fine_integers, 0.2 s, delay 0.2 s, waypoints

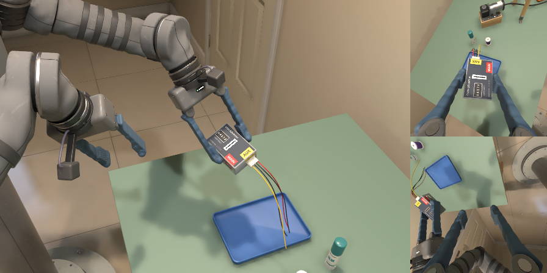R 440 65 271, 10 44 -89, -82 -47 -33, 58. L 607 203 236, 59 -7 -80, -48 -83 -27, 59. Camera 793 -335 807, -30 66 -69, 91 42 1
44032,6501,27060,-23609,12778,1668,5764,60660,20280,23601,-27530,8573,-9349,5927

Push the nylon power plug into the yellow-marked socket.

42121,5432,27235,-23687,12852,1713,6064,67185,20003,20875,-27723,-82,-10078,4915
